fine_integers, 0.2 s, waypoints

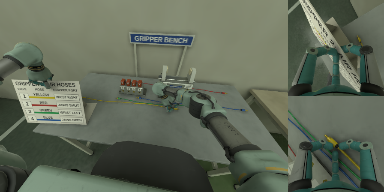R 586 -144 9, 1 -57 -82, 1 82 -57, 17, tips 0 -17 132, 14 9 133, -16 6 132. L 460 681 241, 6 47 -88, 100 -2 6, 3, tips 0 17 134, 5 -2 131, -6 -3 131. Base. Camera 105 16 626, 68 10 -73, 15 -99 0
58569,-14413,881,180,29876,-9271,1731,0,-1660,13213,1415,863,13275,-1552,639,13217,45984,68107,24080,-19830,-19614,-5509,331,0,1702,13368,471,-229,13134,-587,-325,13105,0,0,0

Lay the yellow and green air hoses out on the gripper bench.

58350,-14716,513,178,29967,-9454,1015,0,-1397,13220,1013,557,13273,-1100,644,13311,45961,68122,24059,-19858,-19625,-5554,0,0,595,12629,-830,559,12041,623,320,12150,-9,-6,-5
